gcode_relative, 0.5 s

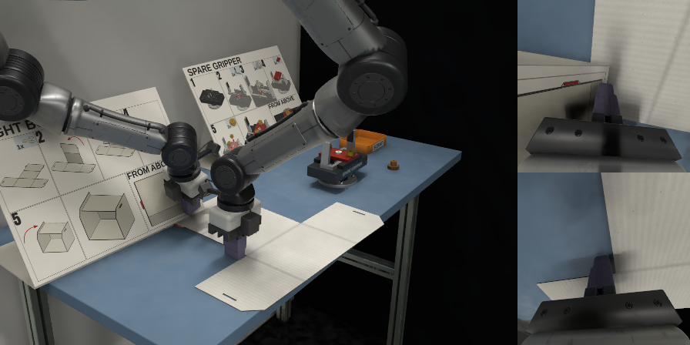R 264 -216 13, 3 4 -100, 88 -47 1, 0. L 407 -80 30, 36 2 -93, -50 -84 -21, 0. Base. Camera -692 -475 584, 90 20 -38, 21 -98 0

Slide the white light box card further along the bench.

T1 G91 G1 X-0.6 Y-0.8 Z-1.0
T2 G91 G1 X0.0 Y0.0 Z0.0 A0.0 B0.0 C0.0 S0.3
